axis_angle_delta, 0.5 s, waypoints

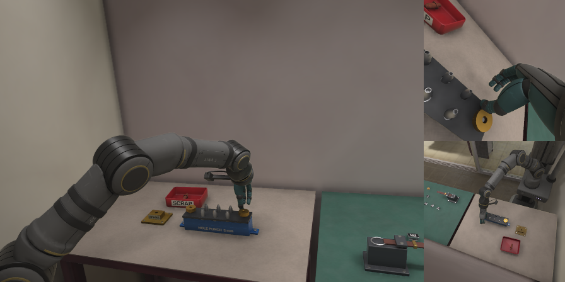R 597 -217 64, 0 0 -100, 99 11 0, 31, tips 15 20 104, 20 64 106, 5 63 105. Camera -261 -556 534, 86 43 -28, 42 -90 -8

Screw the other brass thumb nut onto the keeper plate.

position: -1.3 -2.5 -0.1; rotation: -0.57 -0.75 0.34 0.1; gripper: 3.5; thumb: -0.5 -0.5 0.0; index: 0.0 0.0 0.0; middle: 0.0 0.0 0.0
